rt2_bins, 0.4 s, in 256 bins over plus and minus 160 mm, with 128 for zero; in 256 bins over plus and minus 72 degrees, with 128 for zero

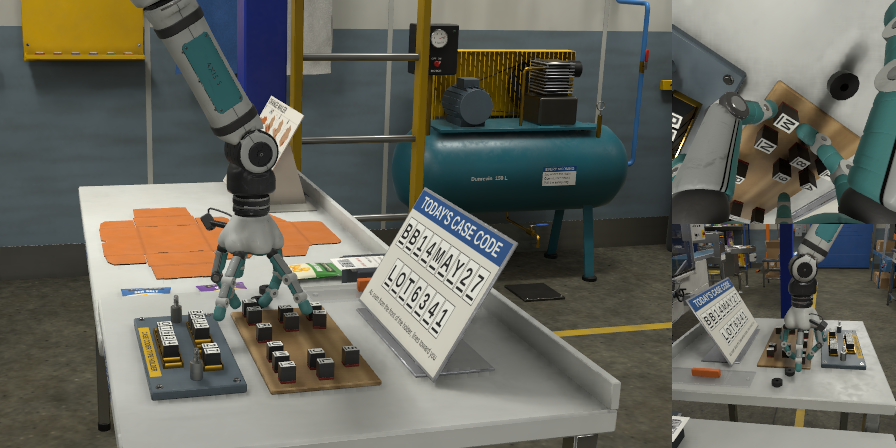R 620 68 28, 0 0 -100, 92 -39 0, 94, tips 0 -24 147, 111 -36 130, 13 18 146, -69 95 129, -111 -36 130. Base. Camera 178 -1453 563, 35 90 -25, 93 -35 2

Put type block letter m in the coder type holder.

0 128 128 127 128 128 128 115 128 133 128 128 128 128 126 124 128 128 128 128 128 128 128 128 128 128
